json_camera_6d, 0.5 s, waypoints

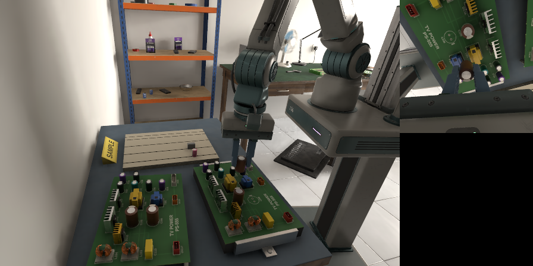R 102 68 568, -4 89 46, -100 -5 -1, 23. Camera 423, 4 -89 -45
{"arm": {"position": [0.102, 0.068, 0.568], "rotation": [-0.012, 0.456, -0.890, -0.999, -0.045, -0.010], "gripper": 0.023}}

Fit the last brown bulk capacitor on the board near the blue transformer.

{"arm": {"position": [0.131, 0.126, 0.542], "rotation": [0.252, 0.444, -0.860, -0.967, 0.073, -0.245], "gripper": 0.000}}
